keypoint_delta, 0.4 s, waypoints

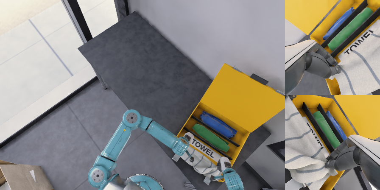R 388 1221 59, -3 99 -12, 29 12 95, 0, tips 16 38 126, 21 52 126, 4 52 126. L 207 1222 194, -8 99 -10, -61 -13 -78, 0, tips 17 -36 125, 21 -51 126, 3 -48 126. Base. Camera 1339, -4 92 39, 100 4 0

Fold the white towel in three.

R505510511506499496500500497t504535484i497476489m501489494 L507508510497500498497501498t502469486i498523489m502511494 B500500500
